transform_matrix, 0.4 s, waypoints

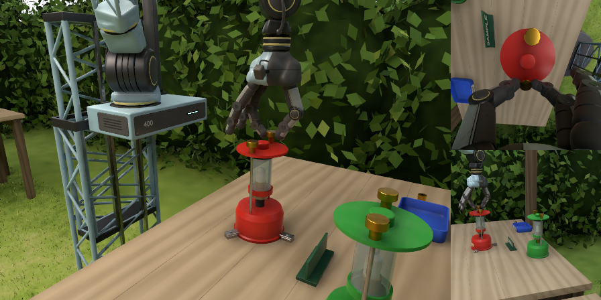R 563 -31 245, -1 0 -100, -100 -5 1, 18, tips 0 -22 175, 30 95 177, 0 19 178, -30 99 175. Camera 876 -686 426, -53 79 -31, 83 56 0
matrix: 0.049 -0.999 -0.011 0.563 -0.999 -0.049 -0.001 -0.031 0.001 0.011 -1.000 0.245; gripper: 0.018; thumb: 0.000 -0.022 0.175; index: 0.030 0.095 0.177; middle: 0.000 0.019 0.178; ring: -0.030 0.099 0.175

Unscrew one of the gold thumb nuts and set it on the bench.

matrix: 0.281 -0.960 -0.010 0.564 -0.960 -0.281 -0.004 -0.031 0.001 0.011 -1.000 0.251; gripper: 0.004; thumb: 0.000 0.005 0.162; middle: 0.000 -0.022 0.154
